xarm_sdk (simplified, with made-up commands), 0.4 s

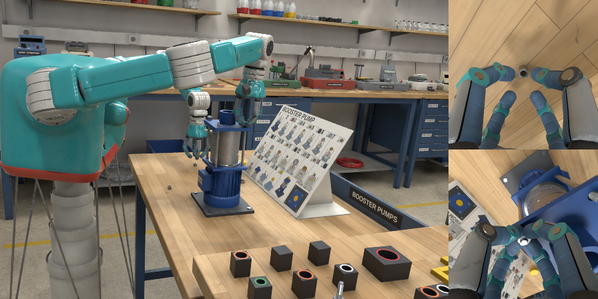R 511 -62 265, -7 3 -100, -49 87 6, 8, tips 0 -9 121, 9 0 120, 0 12 121, -11 0 121. L 370 324 45, 0 0 -100, 23 -97 0, 28, tips 0 20 123, 21 0 123, 0 -21 123, -21 0 123. Base. Camera 387 -1174 498, 6 96 -27, 100 -4 7
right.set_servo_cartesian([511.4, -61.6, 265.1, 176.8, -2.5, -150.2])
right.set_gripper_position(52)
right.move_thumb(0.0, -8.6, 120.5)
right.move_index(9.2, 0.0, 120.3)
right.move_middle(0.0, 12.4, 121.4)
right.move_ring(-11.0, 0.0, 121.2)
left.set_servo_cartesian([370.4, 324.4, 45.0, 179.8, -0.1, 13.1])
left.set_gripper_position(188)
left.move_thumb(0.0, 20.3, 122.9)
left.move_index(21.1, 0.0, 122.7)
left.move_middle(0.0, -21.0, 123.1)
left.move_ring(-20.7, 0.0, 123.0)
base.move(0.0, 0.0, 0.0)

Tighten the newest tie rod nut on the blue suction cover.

right.set_servo_cartesian([512.4, -60.9, 265.8, 177.4, -3.3, -166.4])
right.set_gripper_position(0)
right.move_thumb(0.0, 10.4, 106.5)
right.move_index(-17.8, 0.0, 99.0)
right.move_middle(0.0, -19.3, 96.4)
right.move_ring(20.2, 0.0, 96.2)
left.set_servo_cartesian([370.6, 324.6, 44.9, 179.8, 0.0, 13.1])
left.set_gripper_position(184)
left.move_thumb(0.0, 20.4, 122.9)
left.move_index(21.2, 0.0, 122.6)
left.move_middle(0.0, -20.8, 122.3)
left.move_ring(-20.8, 0.0, 122.9)
